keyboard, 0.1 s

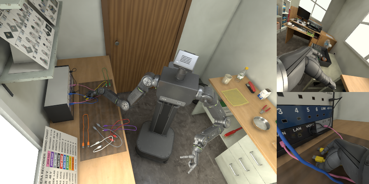R -399 1260 967, -54 73 -42, -62 -1 78, 16, tips 13 19 104, 13 60 106, 6 37 63, -8 33 55, -18 33 50. L 393 1081 313, -87 37 -33, -39 -11 91, 61, tips 13 11 103, 13 -88 104, 5 -37 62, -8 -34 56, -18 -32 50. Base. Camera 1282, 6 76 65, 100 -8 0

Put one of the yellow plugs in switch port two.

R> f1 L> x1
